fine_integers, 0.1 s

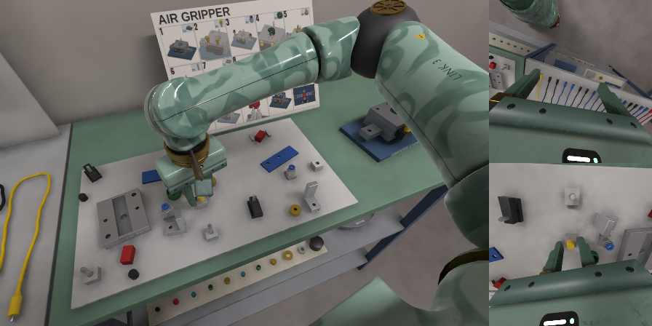R 442 -89 902, 0 0 -100, -13 99 0, 29. L 268 411 1124, 0 0 -100, 0 100 0, 110. Base. Head -29 49. Camera 159 -37 1310, 58 -32 -75, -48 -88 0
44170,-8853,90243,2030,-31328,-38,2860,26822,41070,112376,-8,31395,58,11000,0,0,0,-4981,8497

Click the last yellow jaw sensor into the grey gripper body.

44119,-8813,90202,2033,-31369,-153,0,26825,41075,112369,-9,31393,62,11000,-7,4,-5,-4979,8497
